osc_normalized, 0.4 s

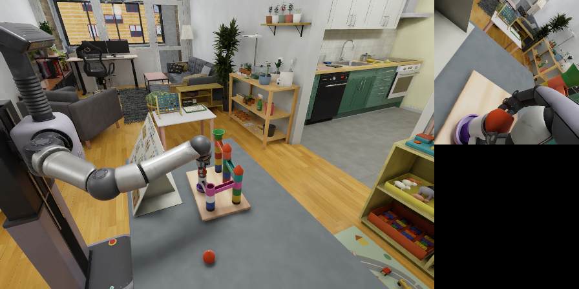R 574 -246 122, 0 0 -100, 44 90 0, 30, tips 13 17 104, 21 59 105, 5 59 105, -8 37 46. Base. Camera 365 -905 636, 34 80 -49, 92 -39 0

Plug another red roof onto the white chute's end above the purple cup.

[0.000, 0.002, -0.094, 0.000, 0.000, 0.000, 0.62, 0.000, 0.000, 0.000, 0.000, 0.000, 0.000, 0.000, 0.000, 0.000, 0.000, 0.000, 0.000, 0.000, 0.000, 0.000]
